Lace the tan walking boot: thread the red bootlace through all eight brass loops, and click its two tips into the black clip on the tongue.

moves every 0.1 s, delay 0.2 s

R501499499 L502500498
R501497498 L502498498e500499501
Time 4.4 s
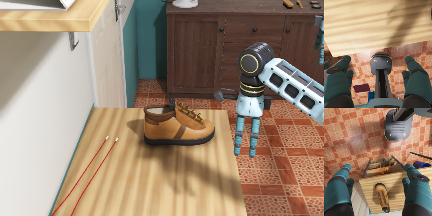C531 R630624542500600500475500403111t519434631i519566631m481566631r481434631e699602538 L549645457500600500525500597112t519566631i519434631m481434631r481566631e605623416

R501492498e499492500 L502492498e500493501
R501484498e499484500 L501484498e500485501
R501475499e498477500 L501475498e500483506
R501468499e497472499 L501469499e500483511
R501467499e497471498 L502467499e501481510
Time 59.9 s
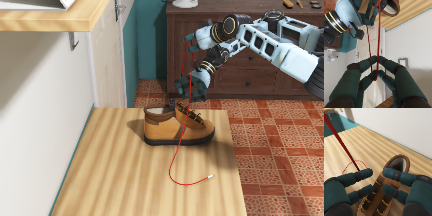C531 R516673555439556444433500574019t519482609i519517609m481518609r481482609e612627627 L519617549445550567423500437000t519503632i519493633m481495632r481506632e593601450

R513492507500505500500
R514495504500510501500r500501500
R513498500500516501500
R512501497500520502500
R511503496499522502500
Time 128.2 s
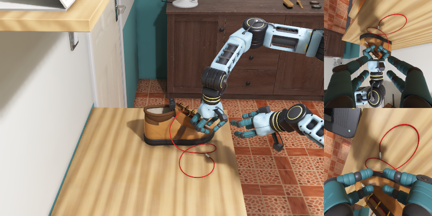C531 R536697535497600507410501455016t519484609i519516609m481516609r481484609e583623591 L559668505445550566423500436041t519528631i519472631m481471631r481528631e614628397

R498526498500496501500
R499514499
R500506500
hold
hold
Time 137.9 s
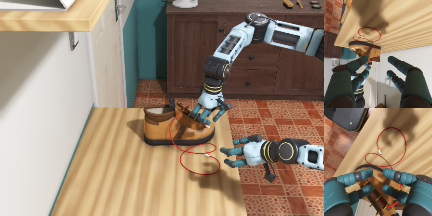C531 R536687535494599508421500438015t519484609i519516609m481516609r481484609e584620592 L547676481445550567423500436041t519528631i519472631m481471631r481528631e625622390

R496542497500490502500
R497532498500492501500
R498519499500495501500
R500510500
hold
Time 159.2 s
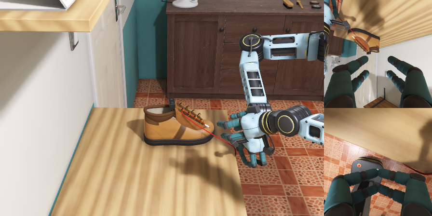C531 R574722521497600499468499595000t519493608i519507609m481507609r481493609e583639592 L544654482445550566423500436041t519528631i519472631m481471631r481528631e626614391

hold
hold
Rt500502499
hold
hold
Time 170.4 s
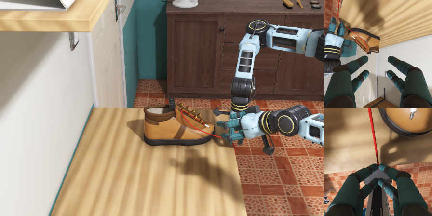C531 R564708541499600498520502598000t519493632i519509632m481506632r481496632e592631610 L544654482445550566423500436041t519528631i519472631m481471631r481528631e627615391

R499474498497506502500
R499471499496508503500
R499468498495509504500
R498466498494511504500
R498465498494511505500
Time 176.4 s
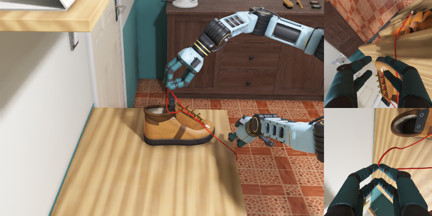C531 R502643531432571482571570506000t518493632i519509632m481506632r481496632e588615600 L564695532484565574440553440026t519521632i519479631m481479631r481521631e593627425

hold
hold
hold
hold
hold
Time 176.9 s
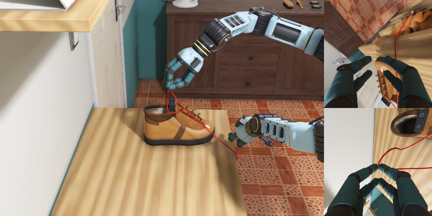C531 R502643531432571482571570506000t518493632i519509632m481506632r481496632e588615600 L564695532484565574440553440026t519521632i519479631m481479631r481521631e593627425

hold
L499505498500501498500
L495510496500501497500
L490516494500502495500
L488520493500502494500
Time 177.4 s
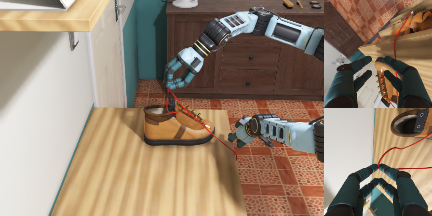C531 R502643531432571482571570506000t518493632i519509632m481506632r481496632e588615600 L563696532485565574440554441026t519521632i519479631m481479631r481521631e593627425

L487523491500502493500
L487523491500502494500
L490517493500502495500
L495511495
hold
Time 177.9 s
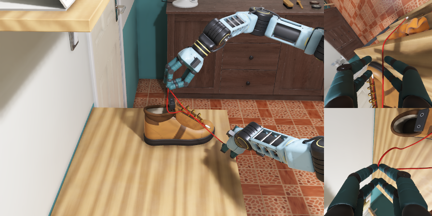C531 R502643531432571482571570506000t518493632i519509632m481506632r481496632e588615600 L558705529494566574444559442026t519521632i519479631m481479631r481521631e594639424

L500501499
hold
hold
hold
hold
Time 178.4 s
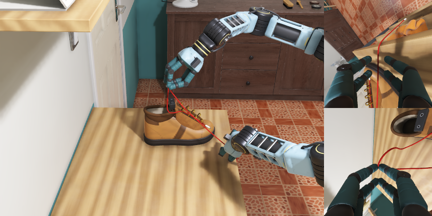C531 R502643531432571482571570506000t518493632i519509632m481506632r481496632e588615600 L556707528495567574444560443026t519521632i519479631m481479631r481521631e594643424

L501501502
L500503504
L500505508501500500500
L499507510
L499508511
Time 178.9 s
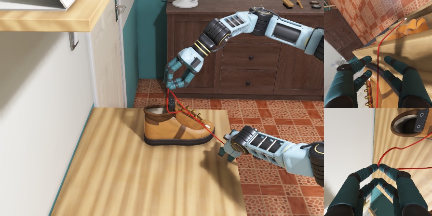C531 R502643531432571482571570506000t518493632i519509632m481506632r481496632e588615600 L556707529495567574444560443026t519521632i519479631m481479631r481521631e594643425

L498507510
L500505507
L500502503
L501500501
hold
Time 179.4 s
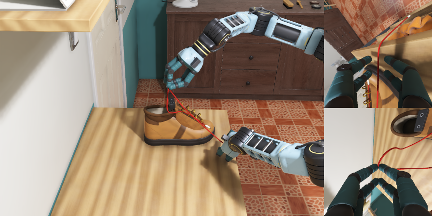C531 R502643531432571482571570506000t518493632i519509632m481506632r481496632e588615600 L555711533495566575444561443026t519521632i519479631m481479631r481521631e593646429

Lt500494500i500506500m500506500r500495500
hold
Lt500494500i500506500m500506500r500494500
Lt500494500i500506500m500506500r500494500
Lt500494500i500506500m500506500r500495500
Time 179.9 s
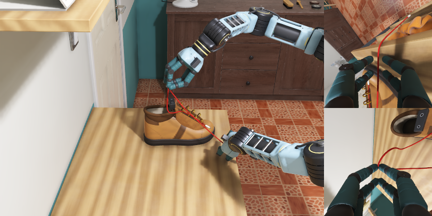C531 R502643531432571482571570506000t518493632i519509632m481506632r481496632e588615600 L555711533495566575444561443016t519515632i519483631m481483632r481518631e593646430

Lt500494500i500506500m500506500r500494500
Lt500494500i500506500m500506500r500494500
Lt500494500i500506500m500506500r500494500
Lt500493500i500506500m500506500r500494500
Lt500493499i500507499m500506500r500494500
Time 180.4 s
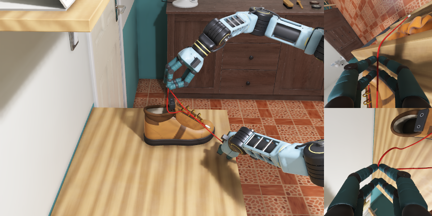C531 R502643531432571482571570506000t518493632i519509632m481506632r481496632e588615600 L555711533495566575444561443001t519507632i519491632m481491632r481509631e593646430

Lt500496498i500504498m500507499r500494499
Lt500494497i500506497m500504498r500496498
Lt500488495i500515494m500512494r500488495
Lt500483492i500523489m500520489r500480489
Lt500480490i500528485m500525485r500475486
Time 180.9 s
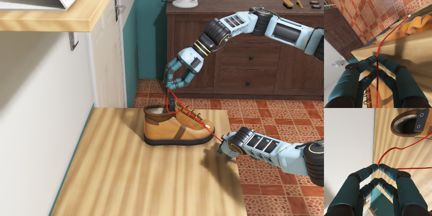C531 R502643531432571482571570506000t518493632i519509632m481506632r481496632e588615600 L555711533495566575444561443000t519505633i519491632m481494633r481507632e593646430

hold
Lr500476486
hold
hold
hold
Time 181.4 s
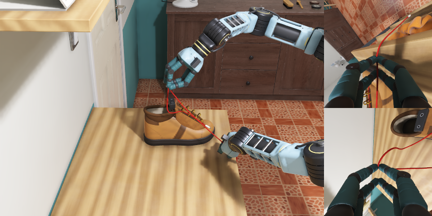C531 R502643531432571482571570506000t518493632i519509632m481506632r481496632e588615600 L555711533495566575444561443000t518503632i519492632m481495632r481505632e593646430

R501500499 L502497499
R500500499 L503495499
R499500499 L505493499
R498500499 L506491499500499500500
R497501499 L508489499
R496502498 L509484499
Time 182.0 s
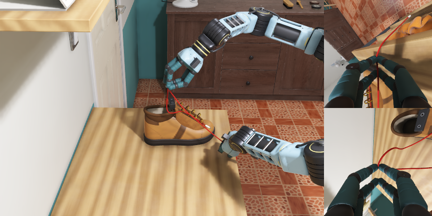C531 R502643531432571482571570506000t518493632i519509632m481506632r481496632e588615600 L556709533495566575444560443000t518503632i519492632m481495632r481505632e593645429

R495503498 L510481498501499500500
R495504498 L511476497501498500500
R494505498500501500500 L512473496501498500500
R494506498 L512469496500498500500
R494507498500500499500 L512466496500497500500
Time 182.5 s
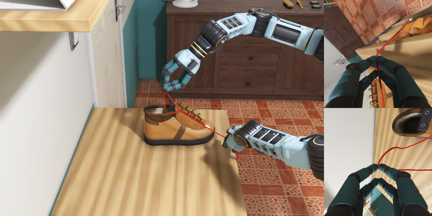C531 R499645531432571482572570506000t518493632i519509632m481506632r481496632e587615598 L559703533493565575445561442000t518503632i519492632m481495632r481505632e593638426

R495508498501500499500 L512463494501496500500
R495509498501500498500 L512461493501496500500
R497510498 L511460492501496500500
R498511498500500498500 L509458492501495500500
R500511498500500498500 L508457492501495500500e513467489
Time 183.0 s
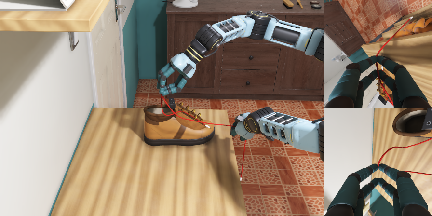C531 R496648530433572482573569506000t518493632i519509632m481506632r481496632e585617595 L563689530490565575448561440000t518503632i519492632m481495632r481505632e594624422

R501512498501500497500 L507456491501494500500e515468488
R503512498501501497500 L505456490501494500500
R505512498501501496500 L503457490501494501500
R507512497501501496500 L501457489501494501500
R509512497501500496500 L499458490501493500500
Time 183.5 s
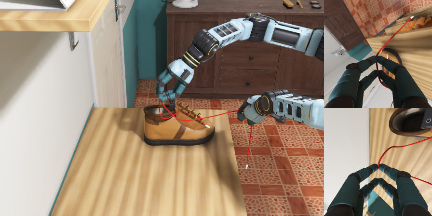C531 R495653529436575483575566506000t518493632i519509632m481506632r481496632e584618593 L566671526483564575453562437000t518503632i519492632m481495632r481505632e601608416

R511512498501500495500 L498459490501493500500
R512512498501500495500 L496461491502493500500
R512511498501501495500 L496465492501494501500
R512509498501501495500 L495469493501495501500
R512508498501500495500 L495474494501496500500
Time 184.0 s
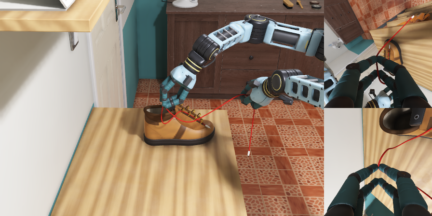C531 R499660528442580485580560506000t518493632i519509632m481506632r481496632e584620593 L565650521474562574460563433000t518503632i519492632m481495632r481505632e608601411

R511507498501500496500 L495478495501496500500
R510505498501500496500 L497483496
R508504499 L498488498500498501500
R506502499500500498500 L500493499
R505502500 L500496500
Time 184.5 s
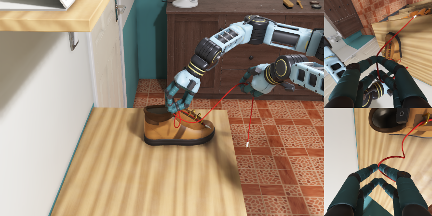C531 R504664527447584486584554506000t518493632i519509632m481506632r481496632e584620592 L563639518469561573465563431000t518503632i519492632m481495632r481505632e611598409

R503500500500500499500 L501498500
R502500500
hold
hold
hold
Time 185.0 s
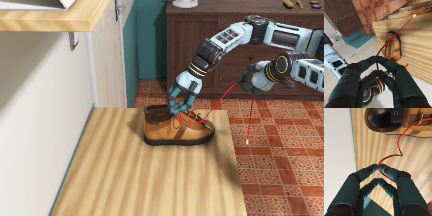C531 R505664527449585486585552506000t518493632i519509632m481506632r481496632e584620592 L562637518468561572465563431000t518503632i519492632m481495632r481505632e612597409

hold
hold
hold
hold
hold
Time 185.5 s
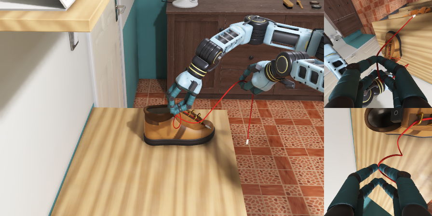C531 R505665527449585487585552507000t518493632i519509632m481506632r481496632e584620592 L562637518468561572465563431000t518503632i519492632m481495632r481505632e612597409

Ri500473485
Rt500515492i500478488m500482489r500519489
Rt500504496i500491494m500495495r500505495
Rt500495498i500503498m500506499r500493499
Rt500493499i500505499m500508500r500491500
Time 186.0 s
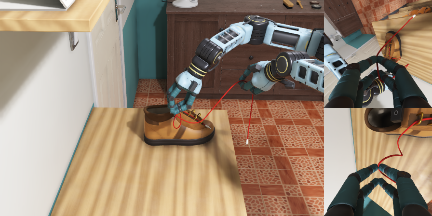C531 R505665527449585487585552507000t518493632i519509632m481506632r481496632e584620592 L562637518468561572465563431000t518503632i519492632m481495632r481505632e612597409

Rt500492500i500506500
Rt500495500
Rt500499500i500502500
R502499500t500498500i500503500m500503500r500496500
R503498500
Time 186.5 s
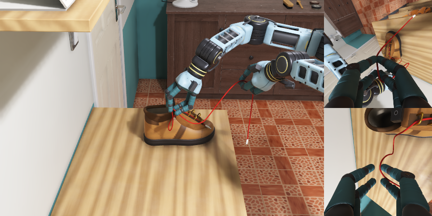C531 R505665527449585487585552507012t518485631i519514631m481514631r481487631e584620592 L562637518468561572465563431000t518503632i519492632m481495632r481505632e612597409

R504496501
R506492501
R508488502500499500500
R511485504501496501500
R514484505502493503500
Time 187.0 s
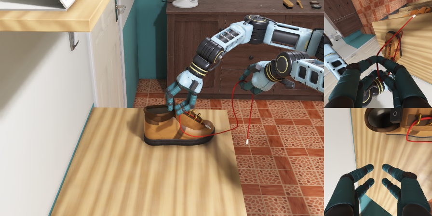C531 R506664527449585487585552507017t518483631i519517631m481516631r481484631e584620593 L562637518468561572465563431000t518503632i519492632m481495632r481505632e612597409

R516483507503489504500
R517483508503486505500
R515486507503487504500e509494516
R511491505502490503500
R507495502
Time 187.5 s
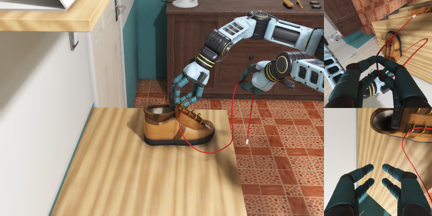C531 R512656529447583483581556518017t518483631i519517631m481517631r481483631e587618600 L562637518468561572465563431000t518503632i519492632m481495632r481505632e612597409

hold
hold
R501499500
hold
hold
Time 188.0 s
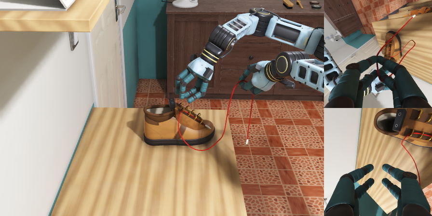C531 R514654530446582480578557526017t518483631i519517631m481517631r481483631e589616603 L562637518468561572465563431000t518503632i519492632m481495632r481505632e612598409

hold
hold
hold
hold
hold
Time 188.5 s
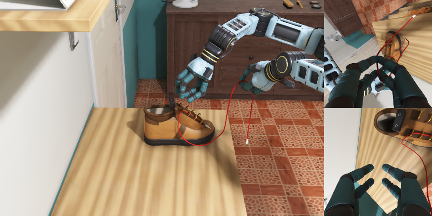C531 R514654530446582480578557526017t518483631i519517631m481517631r481483631e589616603 L562637518468561572465563431000t518503632i519492632m481495632r481505632e612598409

hold
hold
hold
L501499499 B500499500
L501499497 B500498500
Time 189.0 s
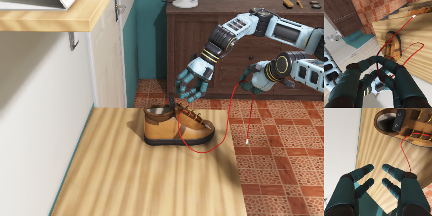C531 R514654530446582480578557526017t518483631i519517631m481517631r481483631e589616603 L562637518468561572465563431000t518503632i519492632m481495632r481505632e612598409

L501500496 B500497500
L502500495 B500495500
L502500494 B500494500
L502499493 B500493500
L502500492500500500500 B500493500
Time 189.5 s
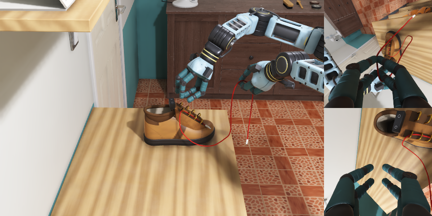C531 R514654531446582480578557526017t518483631i519517631m481517631r481483631e589616604 L562637518468561572465563431000t518503632i519492632m481495632r481505632e612598409

L502500490 B500491500
L502500489 B500490500
L502499488 B500489500
L502499488 B499489500
L503500486 B499488500
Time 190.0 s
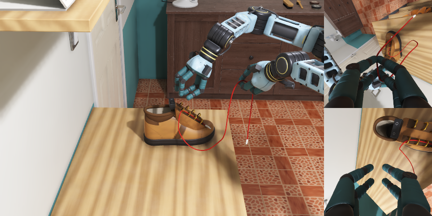C531 R514654536446582480578557526017t518483631i519517631m481517631r481483631e589616608 L562637518468561573465563431000t518503632i519492632m481495632r481505632e614600410

L503500485 B500487501
L503500484 B500486501
L501500484 B500485500
L502499483 B500485500
L503499482 B500484500
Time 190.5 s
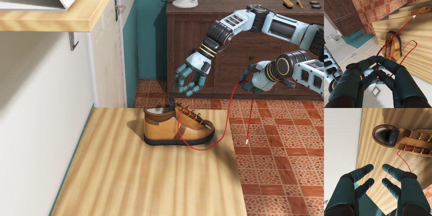C531 R514654541446582480578557526017t518483631i519517631m481517631r481483631e588616615 L562637518468561572465563431000t518503632i519492632m481495632r481505632e618603412

L503499481 B500484500
L503500481 B500483500
L502500481 B499483500
L502500481t500482490 B499482501
L503499480 B500482501
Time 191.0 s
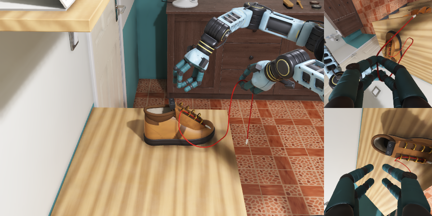C531 R513654550446582480578557526017t518483631i519517631m481517631r481483631e588616623 L562637518468561572465563431000t518503632i519492632m481495632r481505632e622608415

L503499480 B500482500
L502500480 B500483500
L503500480 B500483500
L503500479 B500482500
L503500480 B499482500
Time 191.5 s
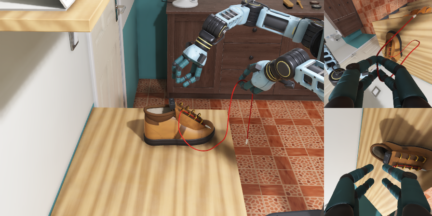C531 R512654560446582480578557526017t518483631i519517631m481517631r481483631e587616632 L562637519468561572465563431000t518503632i519492632m481495632r481505632e628612420

L503499481 B499483501
L503499481 B500483501
R501499500 L503499480 B500483500
L501500481 B500484500
L502500483 B500485500
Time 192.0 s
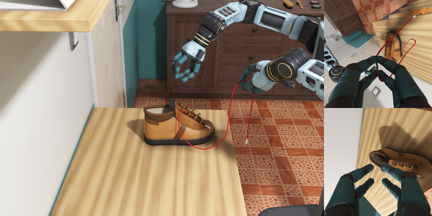C531 R512654568446582479578557526017t518483631i519517631m481517631r481483631e587616642 L562637519468561572465563431000t518503632i519492632m481495632r481505632e634616425

L503500483 B500485500
L503500483 B500486500
L502499485 B500487500
L502499486 B500487500
L502499486 B499488500
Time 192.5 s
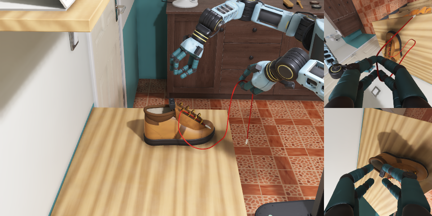C531 R511654577446582480578557526017t518483631i519517631m481517631r481483631e586616650 L562637518468561572465563431000t518503632i519492632m481495632r481505632e639620432

L502499488 B499489501
L502499489 B500490500
L502500489 B500490500
L501500490 B500492500
L502500492 B500493500
